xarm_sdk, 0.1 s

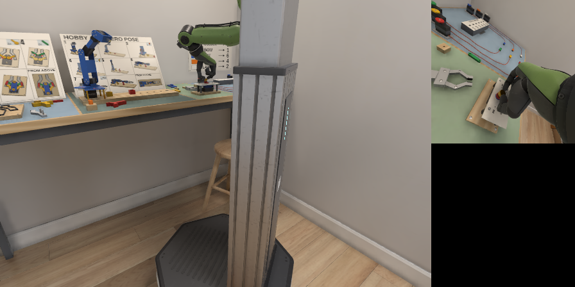R 269 -418 864, 2 -2 -100, -53 -85 1, 4, tips 16 33 105, 19 60 107, 6 43 70, -10 41 62. Base. Camera -233 625 990, 37 -85 -37, -92 -40 0
arm.set_servo_cartesian([269.4, -418.1, 863.6, 179.7, -1.3, -31.9])
arm.set_gripper_position(35)
arm.move_thumb(15.7, 32.5, 105.5)
arm.move_index(18.8, 59.7, 107.3)
arm.move_middle(6.2, 43.4, 69.6)
arm.move_ring(-10.0, 40.5, 62.0)
base.move(0.0, 0.0, 0.0)

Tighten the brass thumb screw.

arm.set_servo_cartesian([269.6, -418.7, 862.5, 179.8, -1.2, -31.9])
arm.set_gripper_position(82)
arm.move_thumb(15.9, 29.3, 106.6)
arm.move_index(18.3, 62.8, 107.3)
arm.move_middle(6.2, 43.4, 69.3)
arm.move_ring(-10.0, 40.6, 62.2)
